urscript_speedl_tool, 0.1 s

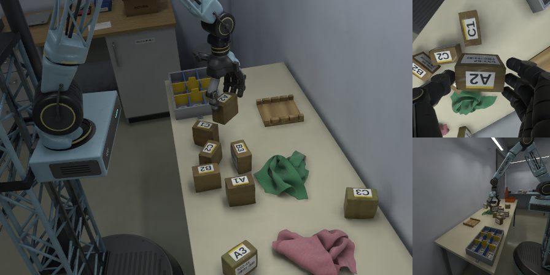R -7 797 1248, 1 100 1, 59 -2 81, 87, tips 0 -58 176, 30 52 178, 0 53 178, -30 52 178. Camera 1019, -5 61 79, 100 9 0

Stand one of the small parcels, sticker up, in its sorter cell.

speedl(in_tool([0.186, 0.200, 0.018, 0.00, 0.01, -0.57]), a=5)
rq_move(133)
set_thumb([0.000, 0.000, 0.000])
set_index([0.000, 0.000, 0.000])
set_middle([0.000, 0.000, 0.000])
set_ring([0.000, 0.000, 0.000])
